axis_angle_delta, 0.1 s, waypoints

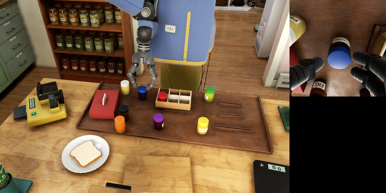R 582 -126 960, 30 -1 -95, -7 100 -3, 48, tips 0 -36 177, 15 35 178, -15 35 178. Base. Camera 1587 163 1714, -76 -21 -62, -24 97 -3

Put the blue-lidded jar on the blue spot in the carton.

position: 0.0 0.0 -1.0; rotation: 0.29 0.93 -0.21 0.4; gripper: 4.9; thumb: 0.0 0.0 0.0; index: 0.0 0.0 0.0; middle: 0.0 0.0 0.0
base: 0.0 0.1 0.0
